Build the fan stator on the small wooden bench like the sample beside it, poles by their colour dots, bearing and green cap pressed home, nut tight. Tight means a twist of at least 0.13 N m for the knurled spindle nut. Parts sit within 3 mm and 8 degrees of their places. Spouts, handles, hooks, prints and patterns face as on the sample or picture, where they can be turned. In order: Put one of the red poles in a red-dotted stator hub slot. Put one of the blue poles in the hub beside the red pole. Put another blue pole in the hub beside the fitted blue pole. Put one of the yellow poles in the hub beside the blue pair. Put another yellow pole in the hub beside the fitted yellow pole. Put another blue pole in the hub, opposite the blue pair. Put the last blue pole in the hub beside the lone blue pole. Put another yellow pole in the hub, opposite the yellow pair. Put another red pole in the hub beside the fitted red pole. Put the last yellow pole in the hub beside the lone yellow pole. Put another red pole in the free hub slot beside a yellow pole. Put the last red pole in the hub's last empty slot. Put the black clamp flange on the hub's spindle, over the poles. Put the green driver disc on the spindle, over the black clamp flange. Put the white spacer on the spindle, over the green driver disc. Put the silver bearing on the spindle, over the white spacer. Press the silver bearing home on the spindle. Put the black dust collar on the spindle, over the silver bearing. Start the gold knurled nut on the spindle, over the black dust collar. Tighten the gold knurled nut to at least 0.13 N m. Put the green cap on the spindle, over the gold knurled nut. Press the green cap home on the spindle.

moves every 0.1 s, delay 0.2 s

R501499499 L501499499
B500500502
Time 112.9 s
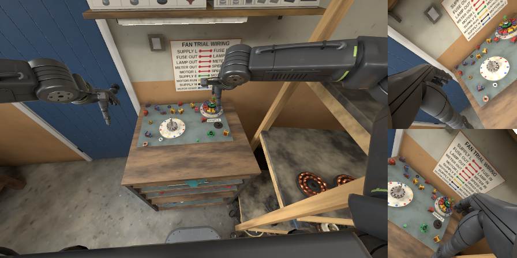C550 R527583357500600500493500600081t513490603i518589604m503590605r489590602l476588586e598527302 L434584340500600500507500400081t513510603i518411604m503410605r489410602l476412586e394513258 E497550

B502500508
B504501517
R500500499 B506502526
B507502534
L498500499 B508503542
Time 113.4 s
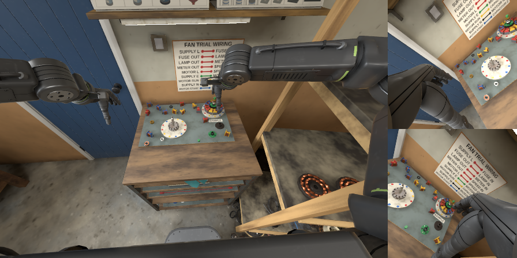C550 R527583357500600500493500600081t513490603i518589604m503590605r489590602l476588586e598527302 L434584340500600500507500400081t513510603i518411604m503410605r489410602l476412586e394513259 E497550

B510503549
B512504556
B513504563
B514505569
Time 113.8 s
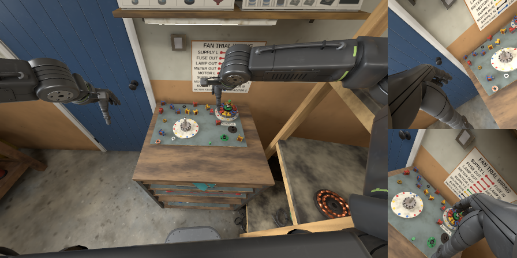C550 R528583357500600500493500600081t513490603i518589604m503590605r489590602l476588586e598527301 L434584340500600500507500400081t513510603i518411604m503410605r489410602l476412586e394513258 E497550

B515505573
B516506577
B517506581
B517506584
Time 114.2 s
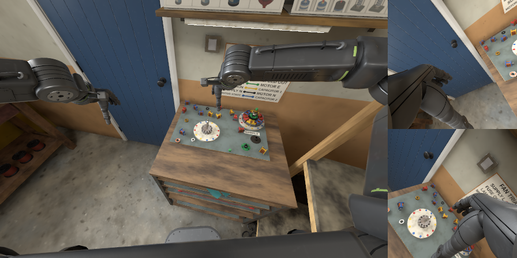C550 R528583357500600500493500600081t513490603i518589604m503590605r489590602l476588586e598527302 L434584340500600500507500400081t513510603i518411604m503410605r489410602l476412586e394513258 E497550

B517506586
R500499498 B518507587
B518507587
B518506586
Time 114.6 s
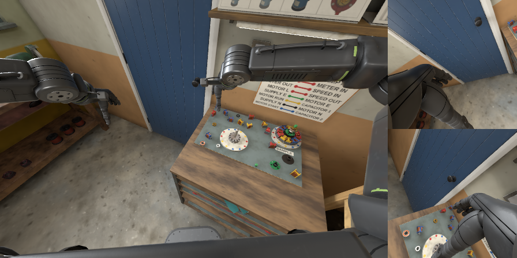C550 R528583357500600500493500600081t513490603i518589604m503590605r489590602l476588586e598527301 L434584340500600500507500400081t513510603i518411604m503410605r489410602l476412586e394513258 E497550

B517506584
B517506581
B516506578
B515505574
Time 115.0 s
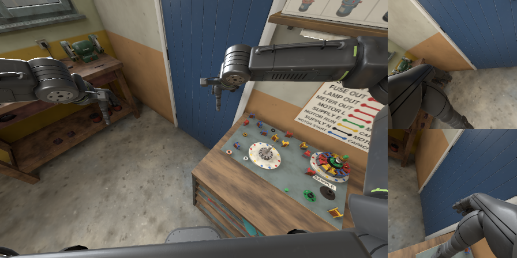C550 R528583356500600500493500600081t513490603i518589604m503590605r489590602l476588586e598527301 L434584340500600500507500400081t513510603i518411604m503410605r489410602l476412586e394513258 E497550

B514505569
B513504563
B511504556
B510503549
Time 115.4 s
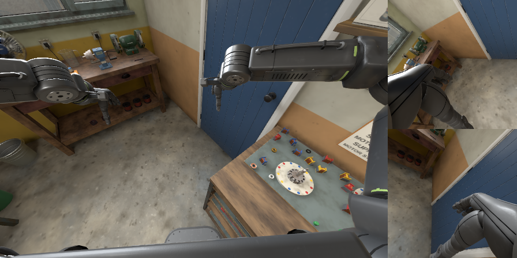C550 R528583356500600500493500600081t513490603i518589604m503590605r489590602l476588586e598527301 L434584339500600500507500400081t513510603i518411604m503410605r489410602l476412586e394513258 E497550

B509503542
B507502534
B505502526
B503501517
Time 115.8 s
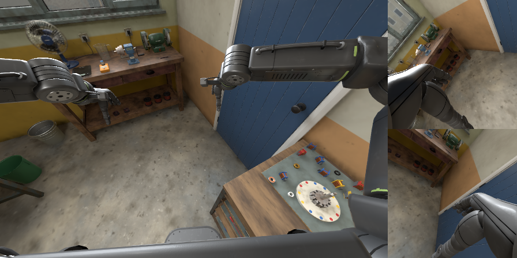C550 R528583356500600500493500600081t513490603i518589604m503590605r489590602l476588586e598527301 L434584340500600500507500400081t513510603i518411604m503410605r489410602l476412586e395513258 E497550

B502500508
hold
hold
hold
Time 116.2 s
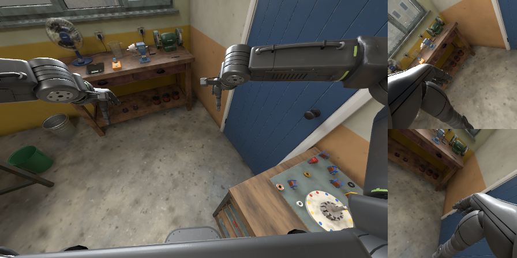C550 R528583356500600500493500600081t513490603i518589604m503590605r489590602l476588586e599527301 L434584340500600500507500400081t513510603i518411604m503410605r489410602l476412586e395513258 E497550

hold
hold
hold
R500501499 L500501499
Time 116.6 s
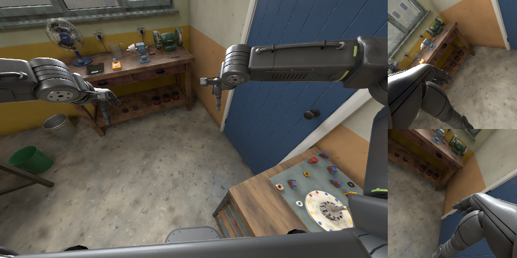C550 R527583357500600500493500600081t513490603i518589604m503590605r489590602l476588586e598527302 L434584340500600500507500400081t513510603i518411604m503410605r489410602l476412586e394513258 E497550

R501506499e499507501 L501506498e501507502
R501513499e499514501 L501513498e501514502
R501521498e500522501 L501521498e501521502
R501527499e500527501 L501527499e501525503
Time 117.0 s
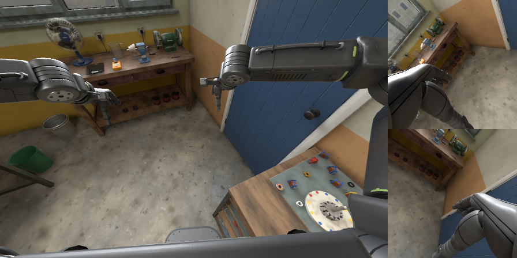C550 R527583357500600500493500600081t513490603i518589604m503590605r489590602l476588586e598527302 L434584340500600500507500400081t513510603i518411604m503410605r489410602l476412586e394513258 E497550

R501532499e500530502 L500531499e501528504
R501531499e499530501 L500531499e501528504
R501529498e499529501 L501529499e501528503
R500527498e499528501 L501527499e501528502
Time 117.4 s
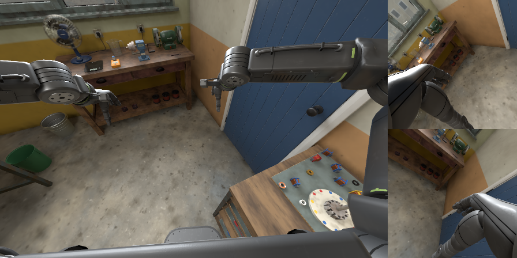C550 R528584357500600500493500600081t513490603i518589604m503590605r489590602l476588586e598528302 L434585340500600500507500400081t513510603i518411604m503410605r489410602l476412586e394514259 E497550

R500527498e499528501 L501527498e501528502
R500526499e499528501 L501525498e501527501
R501526499e499528501 L500526499e501527501
R501526499e499528500 L500526499e501528501
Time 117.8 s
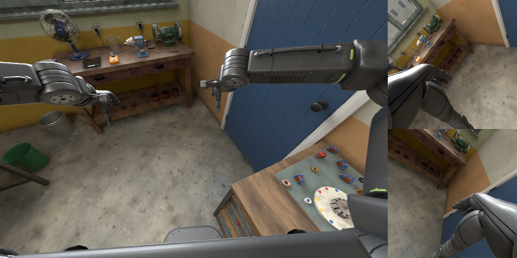C550 R527585357500600500493500600081t513490603i518589604m503590605r489590602l476588586e598528302 L434586340500600500507500400081t513510603i518411604m503410605r489410602l476412586e394514259 E497550

R501528499e499529501 L500528499e501529502
R501528499e499529501 L501528499e501529502
R501528499e499529501 L501528499e501529502
R501527499e499529501 L501527499e501528501
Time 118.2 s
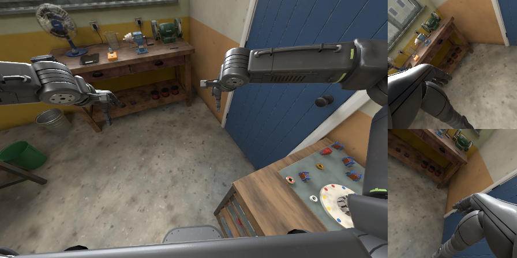C550 R528585357500600500493500600081t513490603i518589604m503590605r489590602l476588586e598528302 L434586340500600500507500400081t513510603i518411604m503410605r489410602l476412586e394514259 E497550

R500528499e499529501 L501527498e501528501
R500527498e499529501 L501527498e501528501
R500525498e499528500 L501525498e501528500
R501519498e500524499 L500520499e501525499
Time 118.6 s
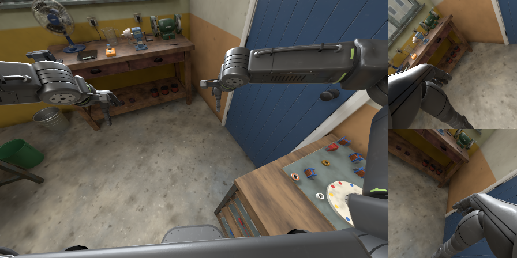C550 R528585357500600500493500600081t513490603i518589604m503590605r489590602l476588586e598528302 L434586340500600500507500400081t513510603i518411604m503410605r489410602l476412586e394514259 E497550

R501512499 L500512499e501517500
hold
hold
hold
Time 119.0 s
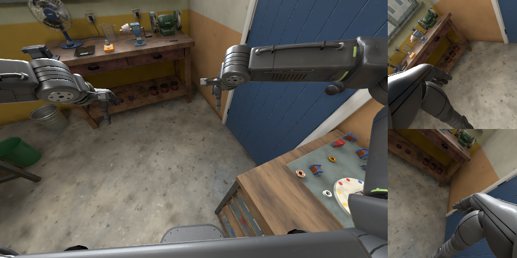C550 R528583357500600500493500600081t513490603i518589604m503590605r489590602l476588586e598527302 L434584340500600500507500400081t513510603i518411604m503410605r489410602l476412586e394513258 E497550

E498500
E483498
E456496
E421492
E389489
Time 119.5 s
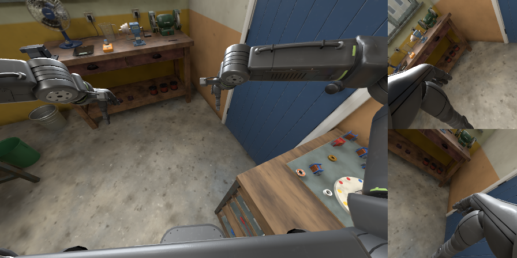C550 R526583357500600500492500600081t513490603i518589604m503590605r489590602l476588586e597527303 L433584339500600500509500400081t513510603i518411604m503410605r489410602l476412586e394513257 E496550

E364487
E349485
E345485
E352486
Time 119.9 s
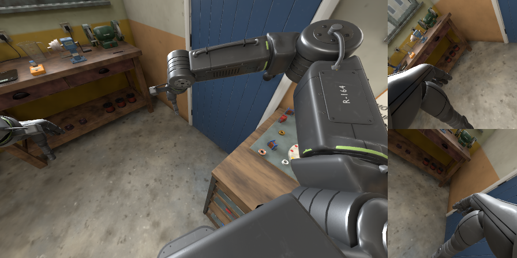C548 R477584354500600500454500589081t513490603i518589604m503590605r489590602l476588586e563528331 L398585301500600500546500411081t513510603i518411604m503410605r489410602l476412586e393514211 E473548

E372488
E401490
E437494
hold
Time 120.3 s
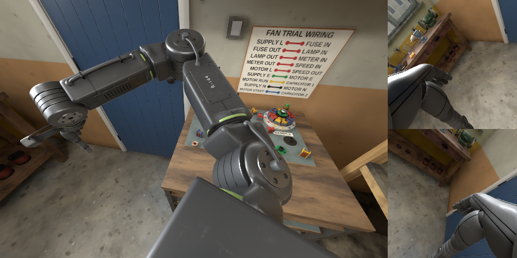C545 R411585312500600500411500545081t513490603i518589604m503590605r489590602l476588586e494529344 L378586223500600500589500455081t513510603i518411604m503410605r489410602l476412586e427515147 E438544

hold
hold
hold
hold
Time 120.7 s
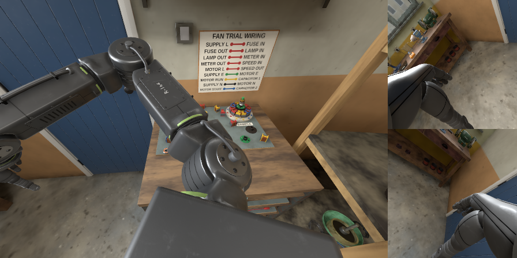C543 R396585289500600500403500525081t513490603i518589604m503590605r489590602l476588586e470529339 L382586195500600500597500475081t513510603i518411604m503410605r489410602l476412586e447516132 E425543

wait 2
Rm500497500
Ri498500500m500480498r500487501l500496502
Ri496500500m501457483r500463494l502476506
Ri496500500m502454463r502448471l505451493
Rm501472464r502461456l506451469
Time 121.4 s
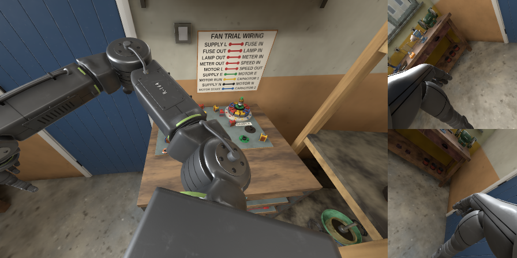C543 R396585289500600500403500524080t513490603i517589604m503575604r489581603l477584588e470529338 L383586195500600500597500476081t513510603i518411604m503410605r489410602l476412586e448516131 E425543

Rm501490478r502485465l504474462
Rr501497484l501495473
Rm500499496r500500497
Rt500501501i499498501m500500497r500499496l500500496
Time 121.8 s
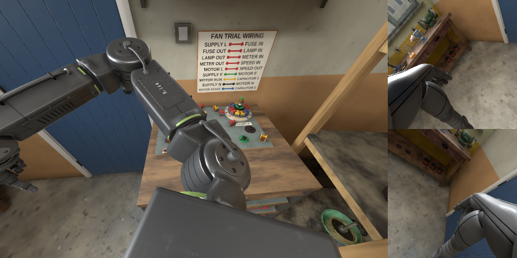C543 R396585289500600500403500524060t513489603i513588604m505537566r491534560l482532557e470529339 L383586195500600500597500476081t513510603i518411604m503410605r489410602l476412586e448516131 E425543

R508500506498501501500t500507501i499493501
R516500513496501502500t500512501i500488501
R530500526492503504500t500512501i500488500r500500499
R543501538488504505500i500489500
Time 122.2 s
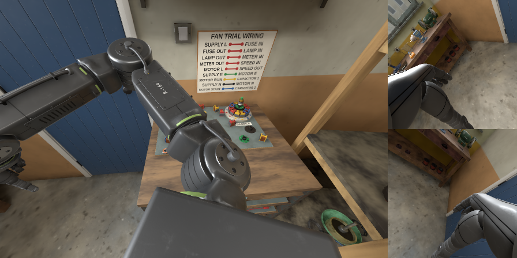C543 R396585289500600499403500525054t513493604i513582605m505536563r492533556l482533550e470530339 L383587195500600500597500476081t513510603i518411604m503410605r489410602l476412586e448516132 E425543

R553502546486505506500t500504499i500489500
R558502550485505505500t500504498i500495500
R559502550486506505500t500508499i500496500
R558502549486506504500t500504500i500497500
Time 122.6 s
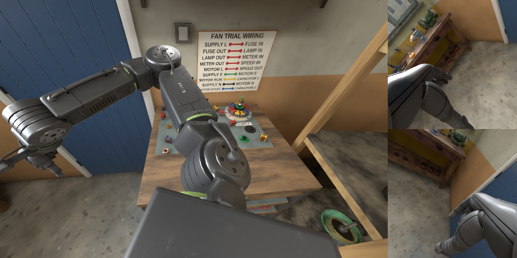C543 R409586301494599486404498529035t513504605i513567606m505536563r492533556l482533550e486535351 L383586194500600500597500476081t513510603i518411604m503410605r489410602l476412586e448516131 E425543

R558502548486507504500t500514499i501482497m500500498r500501499l501500499
R558502548487507503500t500503500i500499500m500500499r500501500
R559503548488508502500t500502500i500505500m500500501
R559503548488509501500m500500501e580547478
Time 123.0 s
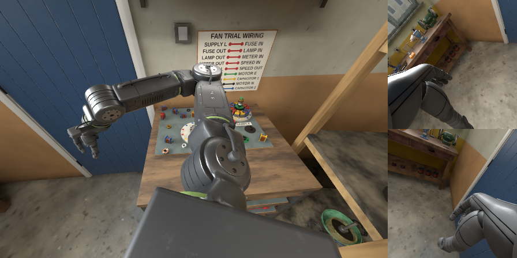C543 R427586317487595472407498536019t513515604i513556604m505536562r492534555l482533550e516548359 L382586194500600500597500476081t513510603i518411604m503410605r489410602l476412586e447516131 E425543

R559502547489510500500e571545472
R558502546489510499500l500500501e562543468
R559502546490511498500r500499500e553537465
R559502546491511497500e549523465
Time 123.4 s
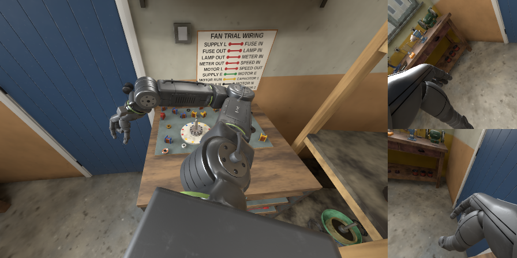C543 R445587332482590461411502546024t513514605i513565605m505536562r492534555l483533550e543563354 L382586194500600500597500476081t513510603i518411604m503410605r489410602l476412586e447515131 E425543

R560501545492512496500e547504466
R561501545493512495500e542488469
R561500544494512494500e539476471
R561499544495511494500e536467472
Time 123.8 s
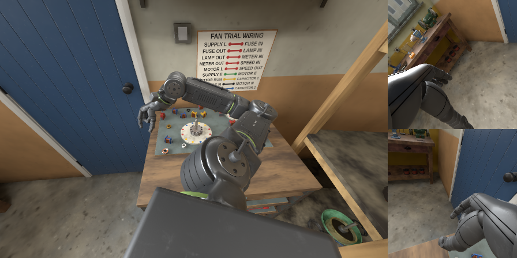C543 R463588347478586454418509556024t513514605i513565605m505536562r492533556l482533550e560573343 L382586195500600500597500476081t513510603i518411604m503410605r489410602l476412586e447516131 E425543

R561499544496511494500e529466475
R561498544497510493500e525467477
R561498542499509493500e519467480
R561498541500508493500e515473483
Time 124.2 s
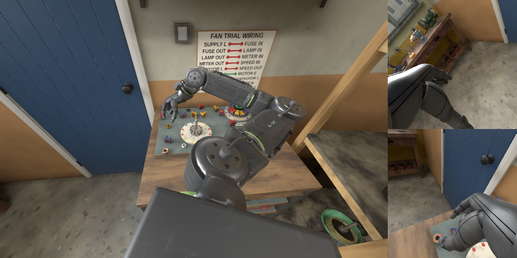C543 R482588362478585452426518565024t513514605i513565605m505536562r492533555l482533550e573564334 L382586195500600500597500476081t513510603i518411604m503410605r489410602l476412586e447515132 E425543

R561498540502507494500e512472484 Le499498501
R562497540504505494500e508478488
R562497540506504494500e506481490
R562497539508502494500e504482492
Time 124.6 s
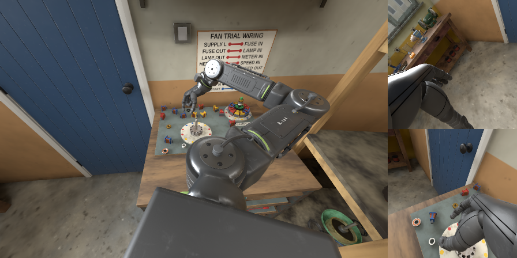C543 R501588376479586454434522572024t513514605i513565605m505536562r492533555l482533550e578555328 L382586195500600500597500476081t513510603i518411604m503410605r489410602l476412586e446515132 E425543

R562497538510501495500e503487494
R562497537511499496500e502486494
R563497537513498496500e501492497
R563497537514497497500e500498499
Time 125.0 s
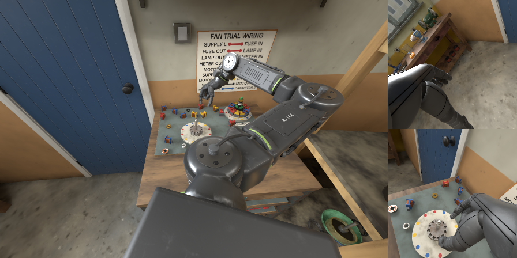C543 R521587389483591462437520575024t513514605i513565605m505536562r492533555l482533550e580550325 L382587195500600500597500476081t513510603i518411604m503410605r489410602l476412586e446515132 E425543

R563497537516496497500
R562497536517495498500
R554498531515496498500e496507506
R543499524512496499500e495501506
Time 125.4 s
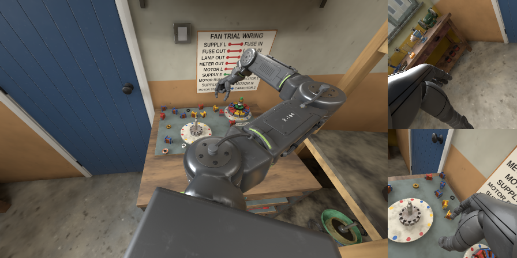C543 R541586402487596476435510575024t513514605i513565605m505536562r492533555l482533550e580548325 L382587195500600500597500476081t513510603i518411604m503410605r489410602l476412586e446515132 E425543

R527499514508498499500
R513499507
hold
R501499500
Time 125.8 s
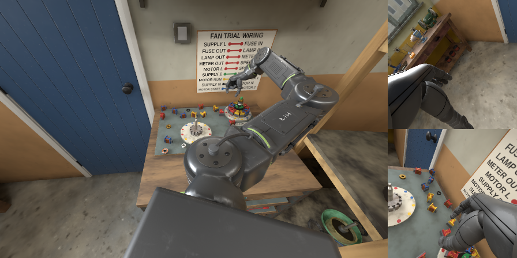C543 R554586410488599488432501573024t513514605i513565605m505536562r492533555l482533550e579550327 L382586195500600500597500476081t513510603i518411604m503410605r489410602l476412586e446515131 E425543

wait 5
R501498498
hold
hold
R500499499
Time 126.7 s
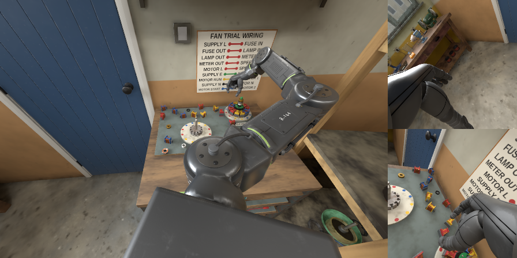C543 R555585411488599489432500573024t513514605i513565605m505536562r492533555l482533550e579549327 L382586195500600500597500476081t513510603i518411604m503410605r489410602l476412586e446515132 E425543

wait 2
R502505497502494498500
R503511496504488497500e500503500
R505516494506482496500e500502500
R506519494506480495500e499504501
